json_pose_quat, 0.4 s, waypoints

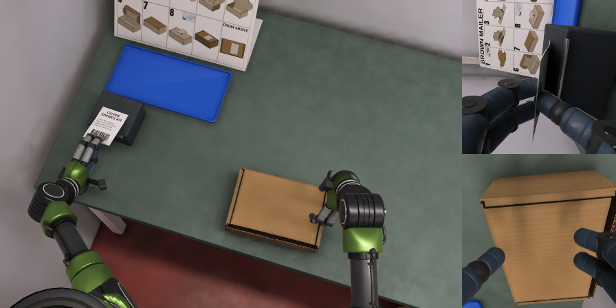R 496 -99 1004, 0 26 -97, -100 5 2, 59, tips 0 -39 145, 12 38 146, -12 38 147. L 568 494 955, 98 -15 -16, -16 2 -99, 0, tips 0 5 144, 12 -6 146, -12 -6 146. Base. Camera 127 52 2218, 35 7 -94, 19 -98 0
{"right": {"position": [0.496, -0.099, 1.004], "rotation": [0.088, -0.684, 0.718, 0.095], "gripper": 0.059, "thumb": [0.000, -0.039, 0.145], "index": [0.012, 0.038, 0.146], "middle": [-0.012, 0.038, 0.147]}, "left": {"position": [0.568, 0.494, 0.955], "rotation": [0.423, -0.497, 0.577, -0.491], "gripper": 0.000, "thumb": [0.000, 0.005, 0.144], "index": [0.012, -0.006, 0.146], "middle": [-0.012, -0.006, 0.146]}, "base": [0.000, 0.000, 0.000]}

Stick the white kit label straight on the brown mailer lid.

{"right": {"position": [0.496, -0.100, 1.004], "gripper": 0.060, "index": [0.012, 0.039, 0.146]}, "left": {"position": [0.533, 0.350, 1.010], "rotation": [0.391, -0.541, 0.595, -0.448], "thumb": [0.000, -0.019, 0.129], "index": [0.012, 0.015, 0.135], "middle": [-0.012, 0.015, 0.135]}}
